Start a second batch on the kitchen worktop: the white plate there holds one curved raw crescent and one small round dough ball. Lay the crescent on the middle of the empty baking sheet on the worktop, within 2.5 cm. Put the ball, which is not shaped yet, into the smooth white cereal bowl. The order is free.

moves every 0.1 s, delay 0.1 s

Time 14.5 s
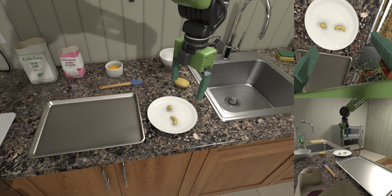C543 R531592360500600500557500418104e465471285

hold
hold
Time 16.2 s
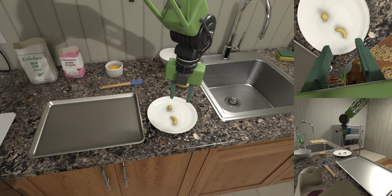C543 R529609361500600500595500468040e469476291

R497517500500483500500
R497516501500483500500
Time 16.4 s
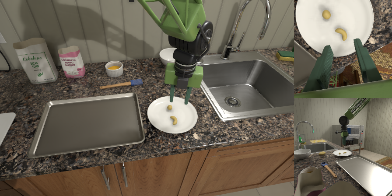C543 R528614361500600500599500485040e470478294

R497516501500483500500
R498515500500485500500
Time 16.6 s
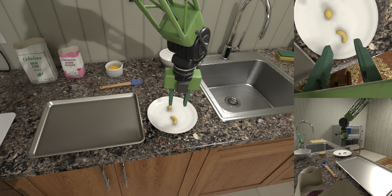C543 R528617362500600500600500495040e471479295

R499509500500491500500
R499502500
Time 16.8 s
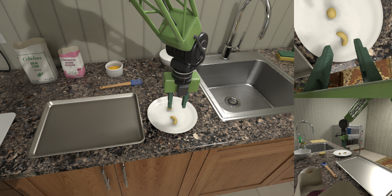C543 R527620362500600500600500507040e472480296

hold
hold
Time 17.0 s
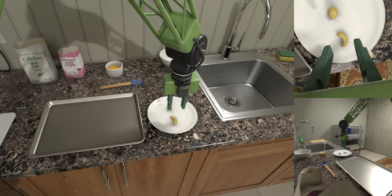C543 R527621362500600500599500510040e472480297

R502509498500498500500
R503519495500497500500
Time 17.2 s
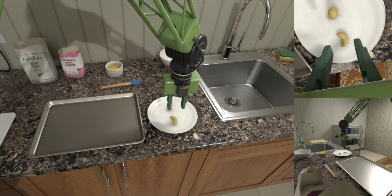C543 R527621362500600500600500510040e472480297

R504528494500497500500
R503531494500497500490
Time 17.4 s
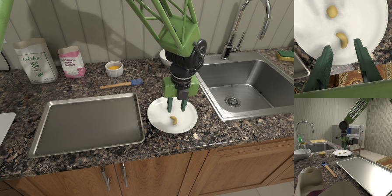C543 R527625361500600500599500512040e473482298

R502527497
R500519499
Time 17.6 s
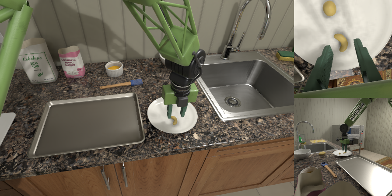C543 R528632359500600500599500515039e476484300

R500510499
R500506500
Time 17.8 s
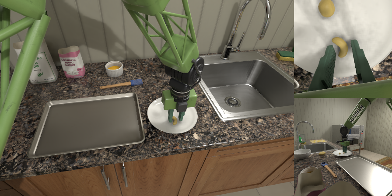C543 R528636359500600500599500515030e478486301

hold
hold
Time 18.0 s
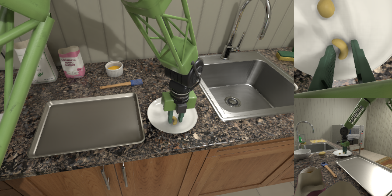C543 R528637359500600500599500515030e478487302

R500502500500500500490
R500502500500500500490
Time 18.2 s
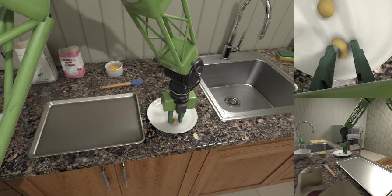C543 R528637359500600500599500515030e478487302

R500501500500500500491
hold
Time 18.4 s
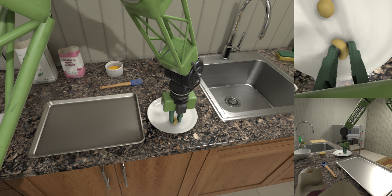C543 R528638359500600500599500515020e478487302

hold
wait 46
R500494500
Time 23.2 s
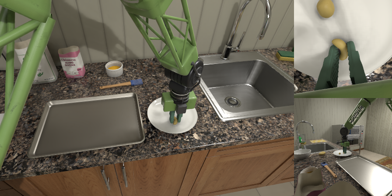C543 R527638359500600500599500515018e478487302

R499487500
R497479499
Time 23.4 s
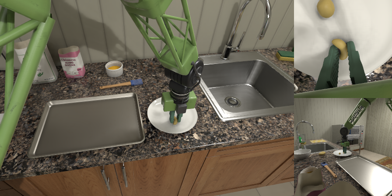C543 R528637359500600500599500515018e478486301

R495475498
R492475496
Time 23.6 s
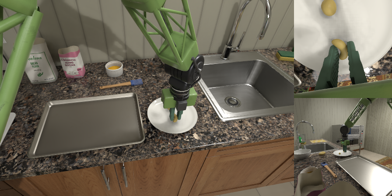C543 R527632359500600500599500515018e476484300

R489480495
R493490497
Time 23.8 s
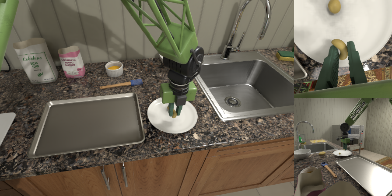C543 R525627359500600500599500515018e472481297

R498497499
hold
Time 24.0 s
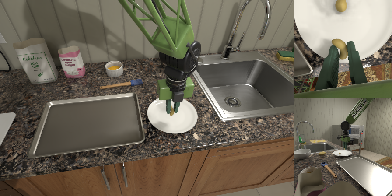C543 R523624359500600500599500515018e470479296

hold
B499500501
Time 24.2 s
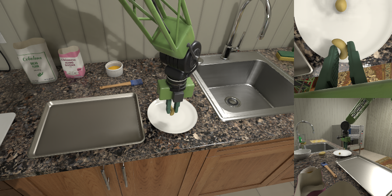C543 R523624359500600500599500515018e470479296

B500500509
B500500524
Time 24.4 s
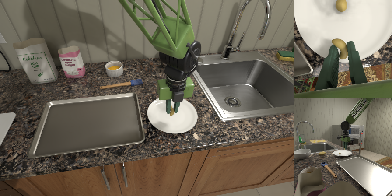C543 R523624359500600500599500515018e470479296

B500500541
B500500554
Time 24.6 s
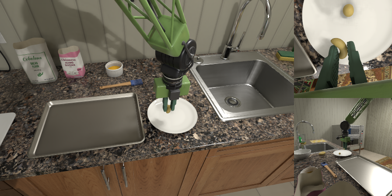C543 R518624363500600500598500518018e467479298

B500500563
B500500566
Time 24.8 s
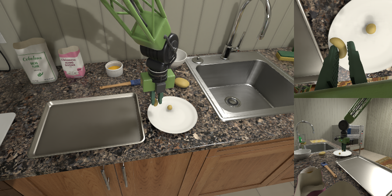C543 R505624373500600500596500526018e460479304

B500500564
B500500558
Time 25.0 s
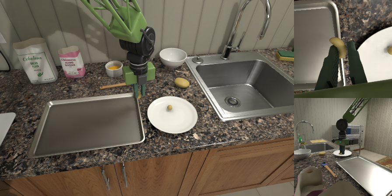C543 R488624383500600500593500536018e450479310

B500500547
B500500532
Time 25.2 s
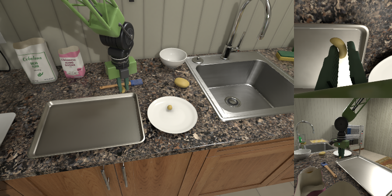C543 R472624391500600500590500544018e441479315

B500500514
hold
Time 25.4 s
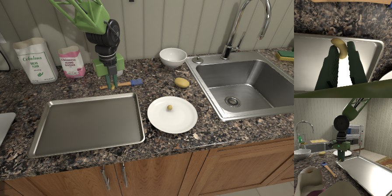C543 R462624395500600500587500549018e435479317

hold
hold
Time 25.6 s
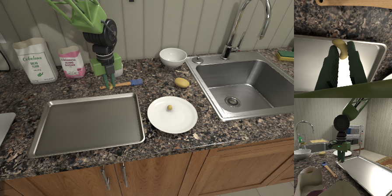C543 R461624396500600500587500550018e434479318

hold
R496500489
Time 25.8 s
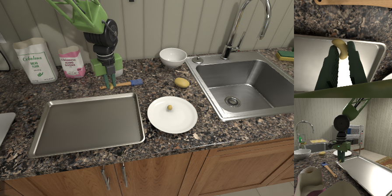C543 R461624396500600500587500550018e435479318

R491501475
R487500463
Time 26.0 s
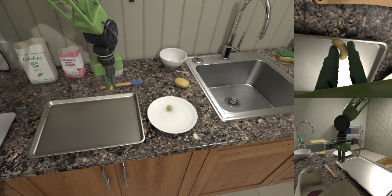C543 R460624394500600500587500550018e434479317

R484501457
R483501453
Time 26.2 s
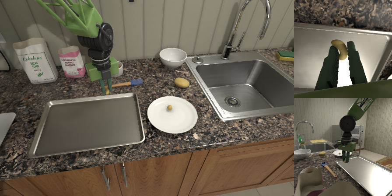C543 R457624386500600500587500550018e432475312

R483502453
R484506456
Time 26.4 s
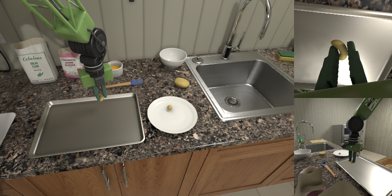C543 R453625376500600500587500550018e430472306

R486511462
R491521475
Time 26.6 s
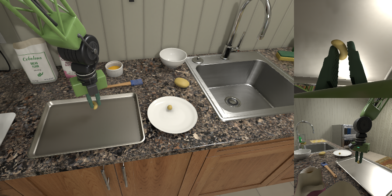C543 R449626366500600501587500550018e428469302

R496527488
R499525496
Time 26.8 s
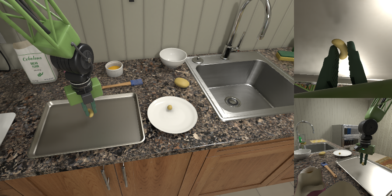C543 R447630360500600501587499550018e428469302

R499516498
R499508500
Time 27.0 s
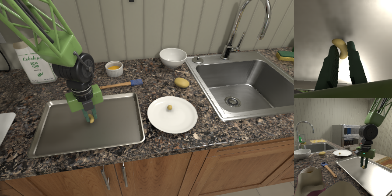C543 R446636359500600500587500550018e429471306

R500504501500500500510
hold
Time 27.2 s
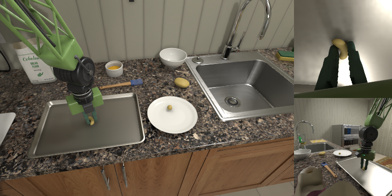C543 R446638359500600500587500550018e430472308

hold
hold
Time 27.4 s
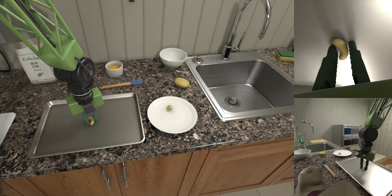C543 R446638359500600500587500550027e430472308

hold
hold
R500491500
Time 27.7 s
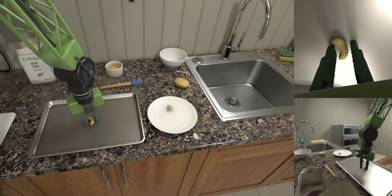C543 R446638359500600500587500550027e430472308

R501480501500500500513
R507470502
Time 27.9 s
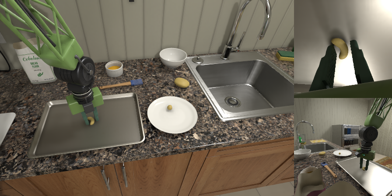C543 R446637359500600500587500550028e429471306

R516469504
R531477508
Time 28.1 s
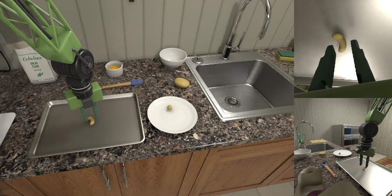C543 R448630359500600500587500550035e428469301

R543489512
R550497515
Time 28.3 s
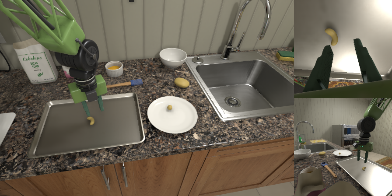C543 R454624360500600500587500550040e430467298

R551498515
R552499515
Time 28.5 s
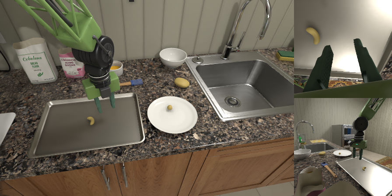C543 R465623363500600500587500550040e436469299

R552500515
R552500514
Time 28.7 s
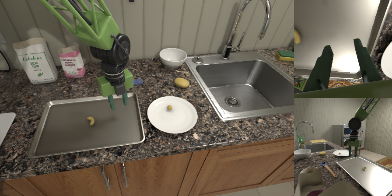C543 R476623366499600500587501550040e443471300

R552499515
R552499515
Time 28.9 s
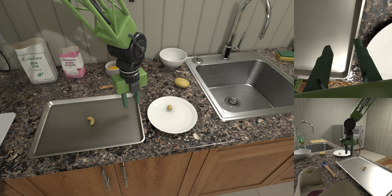C543 R488623369499600500587501550040e449474302

R552499514
R551500514
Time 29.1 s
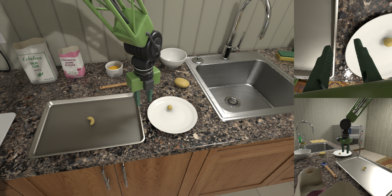C543 R500623372499600500587501550040e455477304

R547501514
R536507510
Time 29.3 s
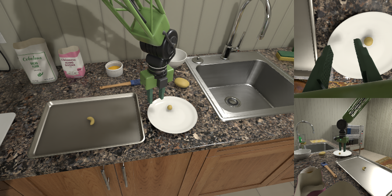C543 R511623375499600500587501550040e462481306

R523511506
R511508503
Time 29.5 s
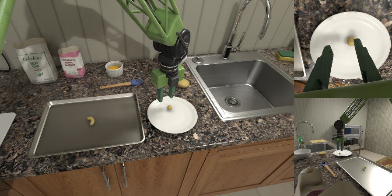C543 R520624377499600500587501550040e467484308

hold
hold
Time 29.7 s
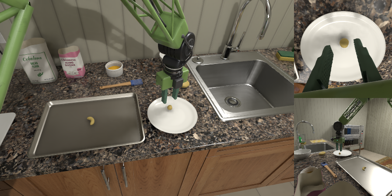C543 R523626377500600500587500550040e469486309

hold
hold
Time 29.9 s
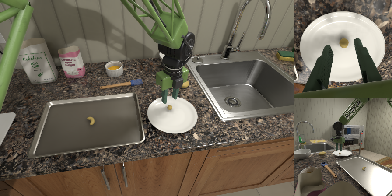C543 R523626377500600500587500550040e469486309

R501506498
R503513495500500500491
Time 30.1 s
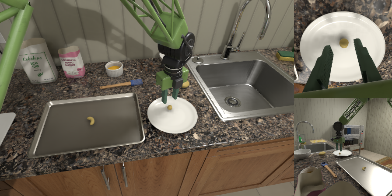C543 R523626377500600500587500550040e469486309

R503519495
R502520496
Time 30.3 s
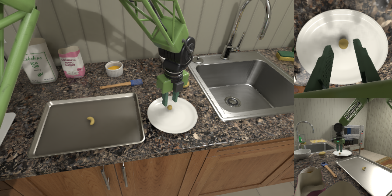C543 R524630376500600500587500550033e471487309

R501517498
R501513499
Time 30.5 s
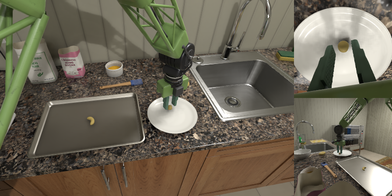C543 R524634375500600500587500550031e472489311

R500508499
R500504500
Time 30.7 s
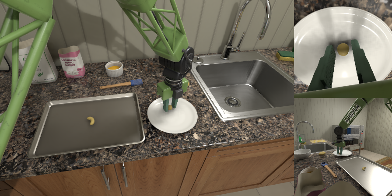C543 R524637375500600500587500550031e473490312

R500501500
R500501500500500500487
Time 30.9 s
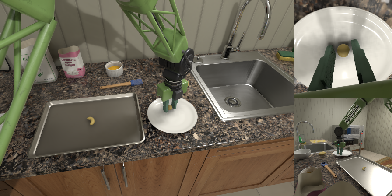C543 R524637375500600500587500550031e474491312

hold
hold
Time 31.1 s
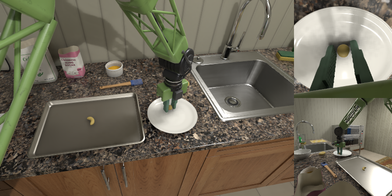C543 R524637375500600500587500550022e474491312

hold
hold
hold
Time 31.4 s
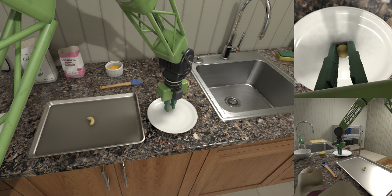C543 R524637375500600500587500550018e474491312

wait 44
R500498500
R500492500
R501484501
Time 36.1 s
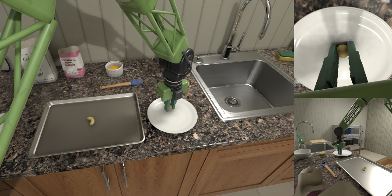C543 R524637375500600500587500550018e474491312

R501474503
R500468505
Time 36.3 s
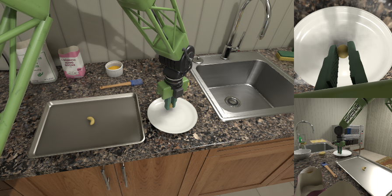C543 R524634375500600500587500550018e473489311

R500469509
R501475512
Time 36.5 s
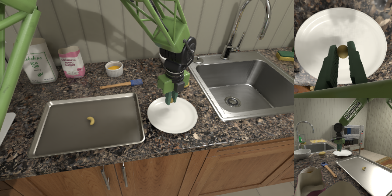C543 R524627376500600500587500550018e470486309

R501487508
R500495503
